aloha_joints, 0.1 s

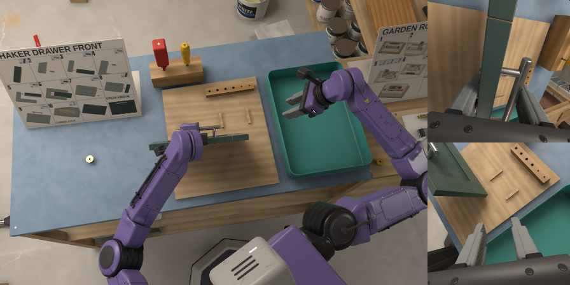R joints 115 118 80 122 77 96 -55, 379 -446 1075, 39 36 -85, 55 -83 -10, 40. L joints 66 -5 117 84 11 109 95, 502 -171 1039, 33 -32 -89, 75 -48 45, 55. Torso joints 795. Base. Camera 163 23 2066, 26 -21 -94, -63 -78 0
[1.146, -0.086, 2.041, 1.467, 0.188, 1.910, 1.652, 0.58, 2.002, 2.051, 1.398, 2.121, 1.344, 1.684, -0.967, 0.43, 0.795, 0.000, 0.000, 0.000]

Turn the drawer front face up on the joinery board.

[0.979, -0.054, 1.983, 1.647, -0.032, 1.780, 1.878, 0.16, 1.978, 1.992, 1.378, 2.152, 1.402, 1.667, -0.958, 0.39, 0.795, 0.000, 0.000, 0.000]
